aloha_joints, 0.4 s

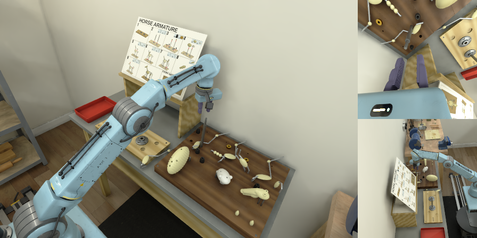R joints 11 48 1 34 -42 120 -110, 694 -121 216, 0 0 -100, -85 52 -1, 28. Torso joints 462. Base. Camera 65 -464 714, 64 46 -61, 62 -78 6
[0.192, 0.842, 0.013, 0.596, -0.731, 2.100, -1.925, 0.39, 0.462, 0.000, 0.000, 0.000]

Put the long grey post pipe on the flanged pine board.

[0.229, 0.884, 0.047, 0.575, -0.738, 2.071, -2.121, 0.39, 0.462, 0.000, 0.000, 0.000]
